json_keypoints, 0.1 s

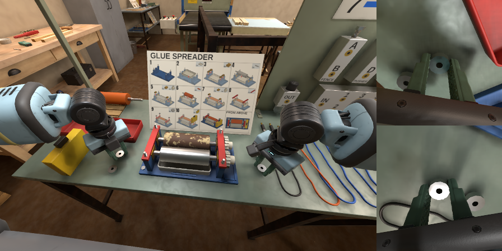R 437 -211 18, 1 -1 -100, 84 55 0, 26. L 442 274 18, 0 1 -100, 71 -70 0, 26. Base. Head 6 46. Camera 205 8 430, 69 7 -72, 10 -100 0
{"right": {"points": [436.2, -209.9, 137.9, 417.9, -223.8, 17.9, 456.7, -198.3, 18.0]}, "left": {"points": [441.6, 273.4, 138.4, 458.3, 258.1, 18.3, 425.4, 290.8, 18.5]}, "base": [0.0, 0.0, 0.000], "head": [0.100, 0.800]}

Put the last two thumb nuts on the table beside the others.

{"right": {"points": [436.4, -209.8, 136.9, 411.7, -228.0, 16.9, 463.0, -194.1, 17.0]}, "left": {"points": [441.6, 273.3, 138.4, 462.3, 254.2, 18.3, 421.5, 294.6, 18.6]}}
